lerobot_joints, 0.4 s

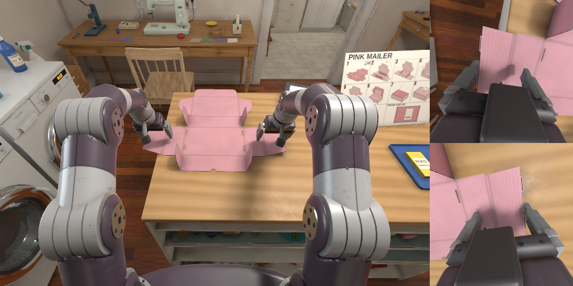R joints 4 34 11 82 4 35 -7, 594 -221 902, 31 2 -95, 0 -100 -2, 94. L joints 6 35 15 75 9 38 -14, 607 225 902, 32 -6 -95, -4 -100 5, 94. Torso joints 606. Base. Head 0 47. Camera 22 0 1482, 68 0 -73, 0 -100 0
{"right_j1.pos": 4.4, "right_j2.pos": 34.0, "right_j3.pos": 11.0, "right_j4.pos": 81.7, "right_j5.pos": 4.0, "right_j6.pos": 35.1, "right_j7.pos": -6.9, "right_grip.pos": 100, "left_j1.pos": 6.0, "left_j2.pos": 34.6, "left_j3.pos": 14.7, "left_j4.pos": 74.7, "left_j5.pos": 8.9, "left_j6.pos": 38.0, "left_j7.pos": -13.7, "left_grip.pos": 100, "t1.pos": 606.3, "forward.pos": 0.0, "left.pos": 0.0, "turn_left.pos": 0.0, "pan.pos": 0.0, "tilt.pos": 47.0}

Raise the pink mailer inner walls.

{"right_j1.pos": 2.2, "right_j2.pos": 32.7, "right_j3.pos": 9.5, "right_j4.pos": 80.8, "right_j5.pos": 4.4, "right_j6.pos": 38.8, "right_j7.pos": -4.7, "right_grip.pos": 100, "left_j1.pos": 4.0, "left_j2.pos": 33.2, "left_j3.pos": 13.3, "left_j4.pos": 74.4, "left_j5.pos": 9.1, "left_j6.pos": 41.4, "left_j7.pos": -11.5, "left_grip.pos": 100, "t1.pos": 605.9, "forward.pos": 0.0, "left.pos": 0.1, "turn_left.pos": 0.0, "pan.pos": 0.0, "tilt.pos": 47.0}
